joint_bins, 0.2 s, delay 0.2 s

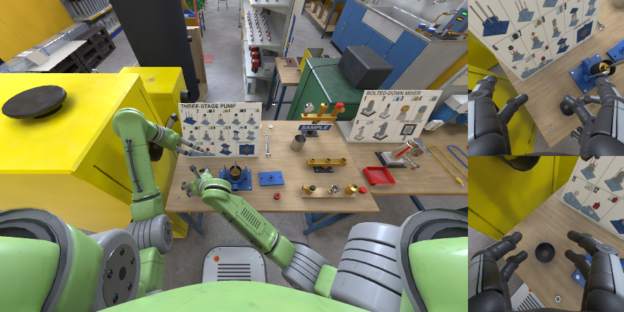R joints -51 -39 72 75 14 -75 120, 410 169 129, 52 47 -71, 68 -73 1, 72, tips 18 -46 147, 18 42 147, -18 41 147, -18 -41 147. L joints 14 -28 87 66 71 -131 99, 527 214 231, 41 -29 -86, -57 -82 0, 126, tips 18 85 141, 18 -84 142, -18 -39 147, -18 39 147. Torso joints 775. Base. Head 0 55. Camera 104 1 751, 57 0 -82, 0 -100 0

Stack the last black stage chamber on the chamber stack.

129 131 122 124 125 137 125 145 128 128 128 128 130 128 128 130 128 128 126 128 128 128 128 128 128 128 128 255 128 128 128 128 128 128 128 128 128 128 128 128 128 128 128 128 128 128
